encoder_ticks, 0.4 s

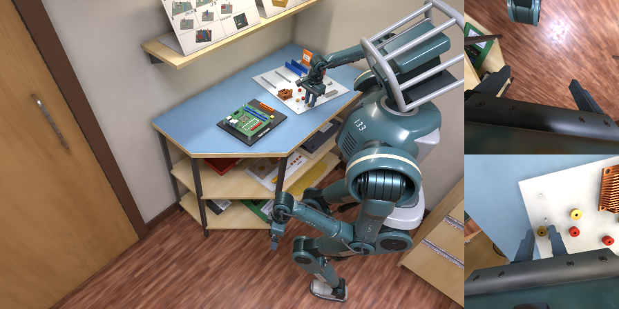R joints 64 102 -76 129 -93 78 -23, 280 -416 830, 0 0 -100, 78 -63 0, 28. L joints -11 -2 1 126 -2 -115 -2, 290 229 670, 0 0 -100, 0 100 0, 110. Torso joints 303. Base. Camera 274 792 1697, 22 -65 -73, -95 -31 -2
2773,3206,1189,3515,988,2935,1785,28,1921,2029,2059,3482,2029,742,2026,110,303,0,0,2048

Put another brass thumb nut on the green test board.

2772,3205,1187,3515,987,2932,1785,9,1921,2029,2059,3481,2029,742,2026,110,303,0,0,2048
